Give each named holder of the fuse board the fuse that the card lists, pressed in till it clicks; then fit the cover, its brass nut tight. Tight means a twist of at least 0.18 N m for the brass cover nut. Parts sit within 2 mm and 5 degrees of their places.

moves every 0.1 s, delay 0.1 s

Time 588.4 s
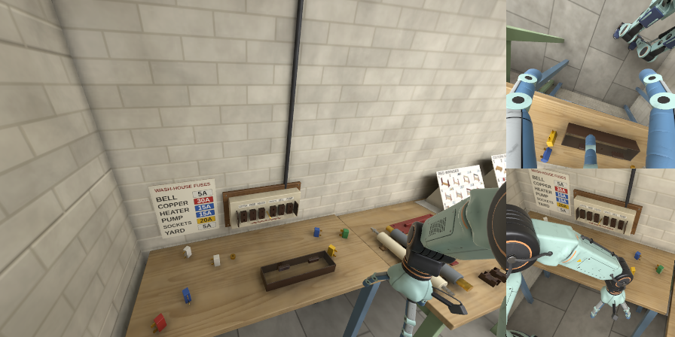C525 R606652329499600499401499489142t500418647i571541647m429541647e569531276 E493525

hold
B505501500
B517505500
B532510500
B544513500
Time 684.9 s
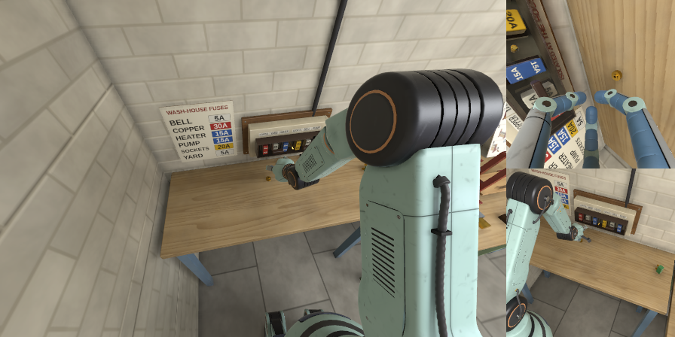C548 R528653381480566573443553437016t500484646i514507646m487509646e546535294 E497548

hold
R500500500
hold
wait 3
R498503501496500500500t500495500i504503500m495503500
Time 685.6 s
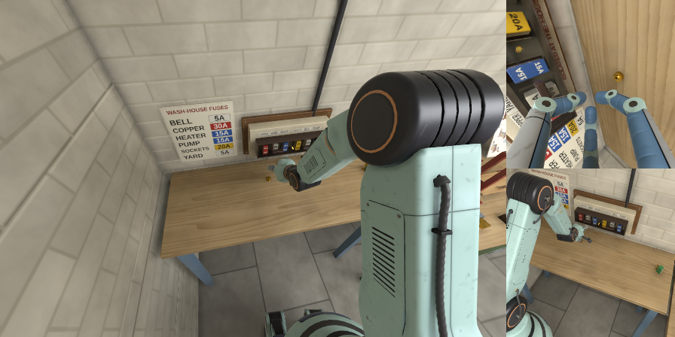C548 R529653381480565573443554437016t500484646i514508646m486508647e547535294 E497548

R496507503491501499500t500485500i513508500m487507500
R493512505486502498500
R492515506483503497500m491505500
R494512505487503496500
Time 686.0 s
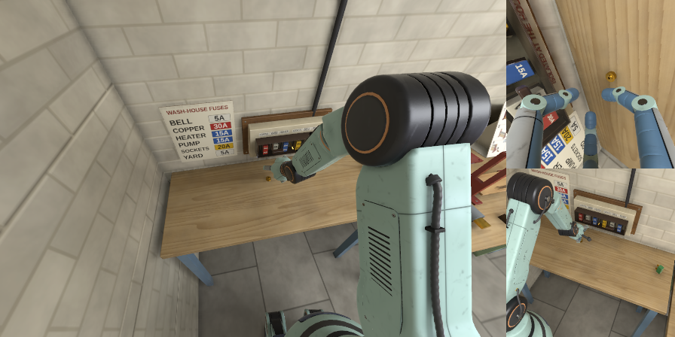C548 R526657382482576563443544431041t500471646i525514646m476514647e546536295 E497548

R495508502491502497500
R495506501492501497500
R498505503493502496500
R498506504494502496500
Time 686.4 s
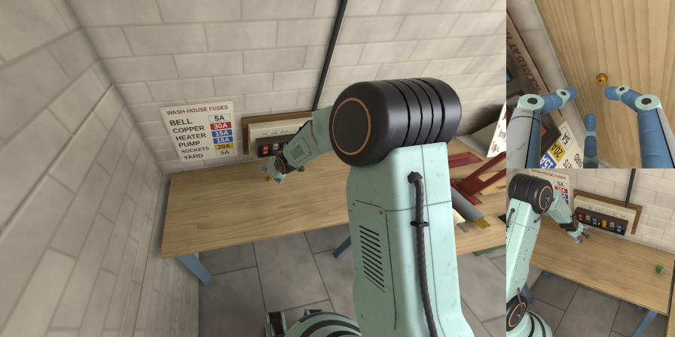C548 R524661383488585552443537427046t500469646i527516646m473515647e543539298 E497548

R494509504493504494500
R491514505489506489500
R490517506488508486500
R489517506490509484500
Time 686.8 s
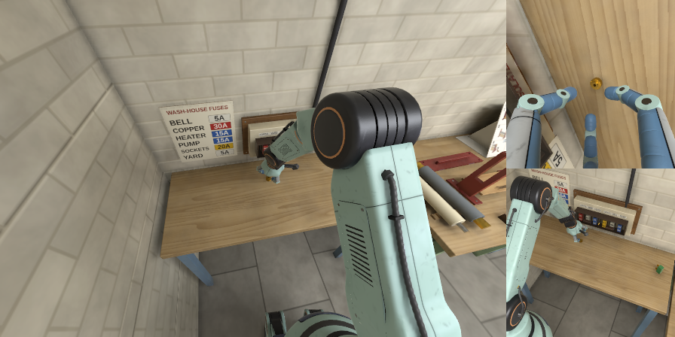C548 R522666385502592540442534426046t500469646i527516646m473515647e538543302 E497548

R491514505493508485500
R494510503496506488500
R497505502498503493500
R499502501
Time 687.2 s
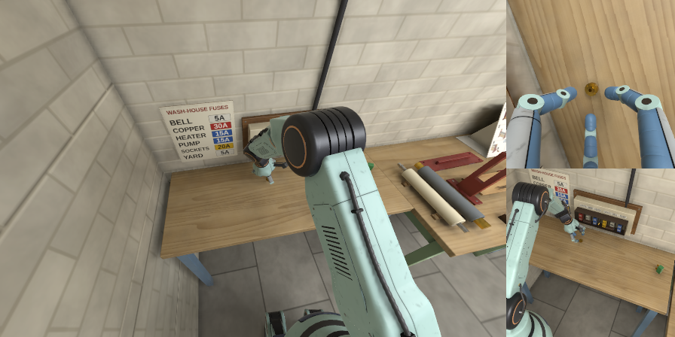C548 R520671386524593529441538428046t500469646i527516646m473515647e529554308 E497548

R500501500
hold
hold
R501502501
R503506504
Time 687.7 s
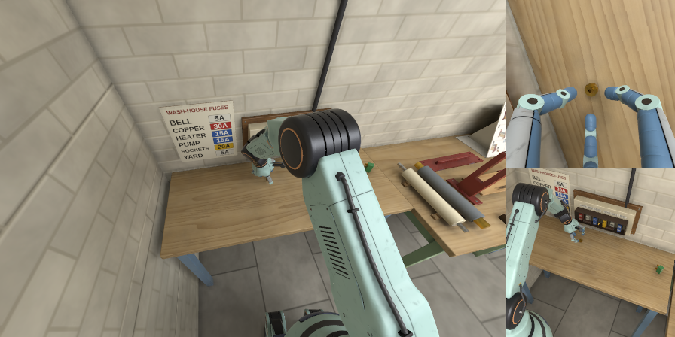C548 R520672386525592529442538428046t500469646i527516646m473515647e528555308 E497548

R505510506
R506512508
R507513509
R507512509m501500500
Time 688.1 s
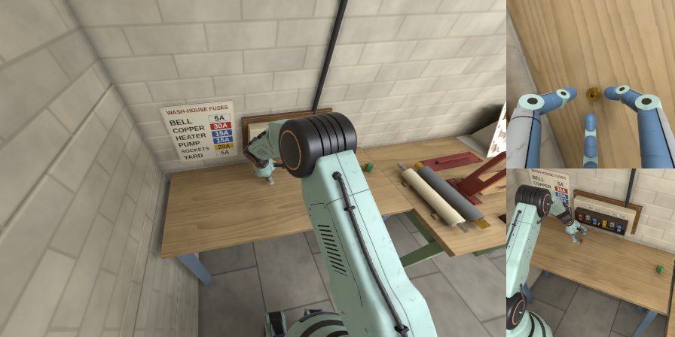C548 R521676388525592529442538428046t500469646i527516646m473515647e529558310 E497548

R506510507t500510500i491495500m509495500
R504507505t500508498i490494497m511494497
R502503503t500504500i497498500m504498500
Rt500503501i497498501m503498501
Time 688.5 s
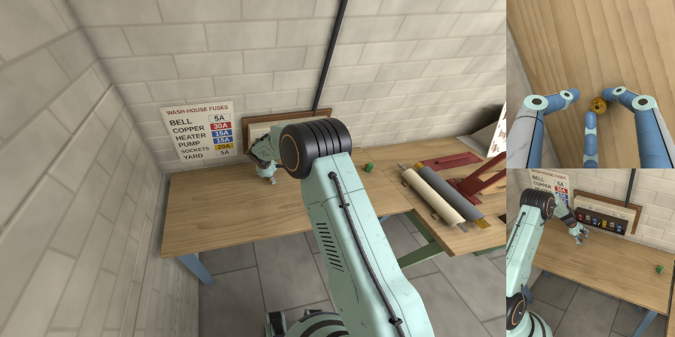C548 R524680391525592529442538428033t500476646i521512646m479512646e530563313 E497548

R498500497t500508497i489494496m511494495
R495500494t500521490i474485485m526485484
R491500489t500527484i467481475m534481474
R487501484t500517491i479488485m521488485
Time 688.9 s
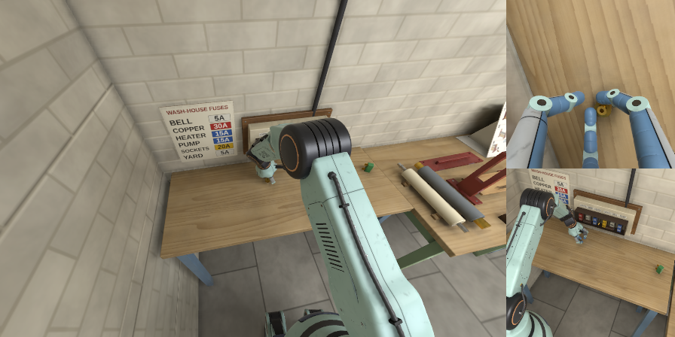C548 R523680391525592529442538428009t500486642i511506642m490505641e529562313 E497548

R487500484t500508496i487494492m512494492
R488500486t500495502i502503501m497502502
R492500490t500481505i517511506m481511507
R497500495t500478506i522514508m477514508
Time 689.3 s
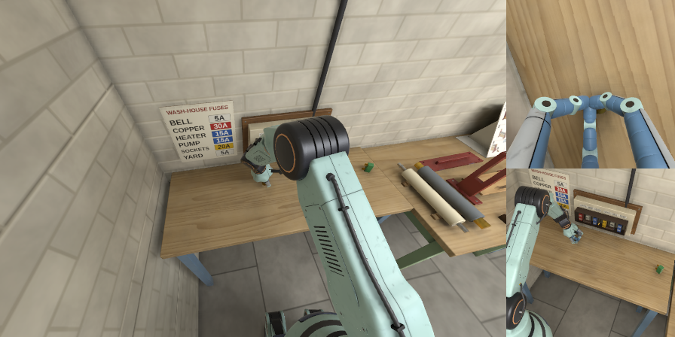C548 R518680384525592529442538429000t500490641i506501639m495501639e526559310 E497548

R499498499t500483504i522514507
R500497500i517512506m487509504
R500493500498501500500i508507502m496503501
R500491499494501502500i501501500
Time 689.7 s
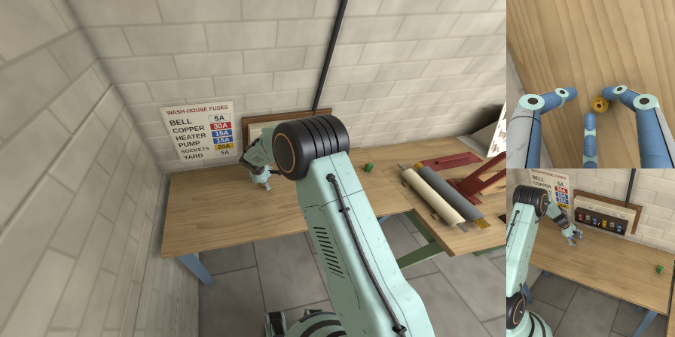C548 R517679383525592529442538428046t500469646i528515646m473514647e526558309 E497548

R499491499490501505500i498499499
R498493498487501507500i497499500m501500500
R498494498486501510500
R498495498486500513500
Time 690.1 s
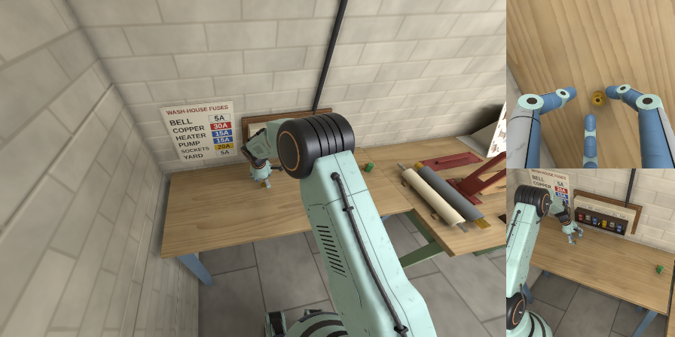C548 R516675382520597516438525425048t500468646i528516647m472515647e528558310 E497548

R499495499489500513500
R500497499492499510500
R500499499496499506500
hold
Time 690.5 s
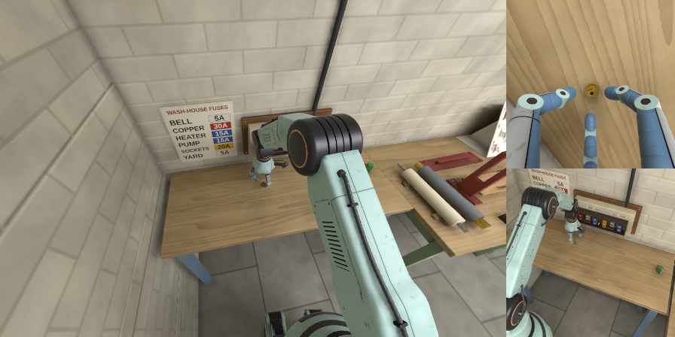C548 R515674381504600502436504423047t500468646i527516647m473515647e533560313 E497548

hold
hold
R502506500
R503512499
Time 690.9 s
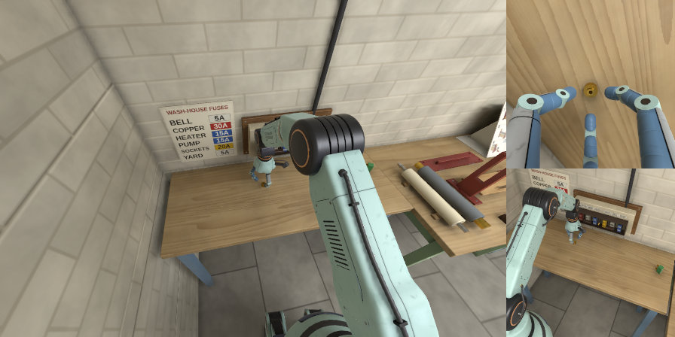C548 R515674381501600500436500423047t500468646i527516647m473515647e534560313 E497548

R502515499
R500515500t500505500i495497500m505498500
R500512500t500511500
R500508500i495497500m505497500
